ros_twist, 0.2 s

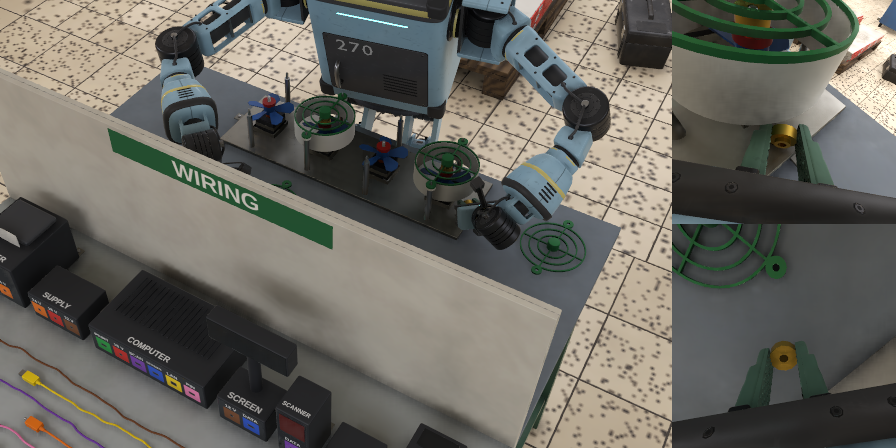R 597 -226 65, 0 0 -100, 75 66 0, 25. L 328 308 31, -75 -42 -51, -49 87 0, 25. Base. Camera 1756 451 1445, -65 -21 -73, -32 95 1

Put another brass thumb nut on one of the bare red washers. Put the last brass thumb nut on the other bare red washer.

right_twist: {linear: {x: 0.000, y: 0.000, z: 0.000}, angular: {x: 0.00, y: 0.00, z: 0.00}}
right_gripper: {position: 0.017}
left_twist: {linear: {x: 0.080, y: 0.029, z: 0.039}, angular: {x: 0.00, y: 0.00, z: 0.28}}
left_gripper: {position: 0.017}
cmd_vel: {linear: {x: 0.000, y: 0.000}, angular: {z: 0.00}}
